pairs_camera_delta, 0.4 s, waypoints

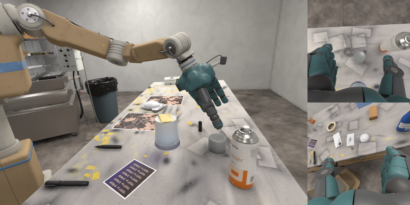R -572 235 31, 72 67 21, -34 60 -72, 156, tips 0 -96 181, 43 93 184, 14 93 184, -14 93 184, -43 93 184. L 219 29 605, 53 84 14, -27 32 -91, 156, tips 0 94 181, 43 -91 184, 14 -91 184, -14 -91 184, -43 -91 184. Camera 1345, -8 -95 -32

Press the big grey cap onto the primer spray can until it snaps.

R: position x=+0 y=+0 z=+0 rotation rx=+0.0 ry=+0.1 rz=-0.1 | L: position x=+4 y=+42 z=+15 rotation rx=+0.0 ry=-0.8 rz=+1.0 grip=-31 thumb thumb_x=+0 thumb_y=-17 thumb_z=+0 index index_x=+0 index_y=+19 index_z=+0 middle middle_x=+0 middle_y=+19 middle_z=+0 ring ring_x=+0 ring_y=+19 ring_z=+0 little little_x=+0 little_y=+19 little_z=+0
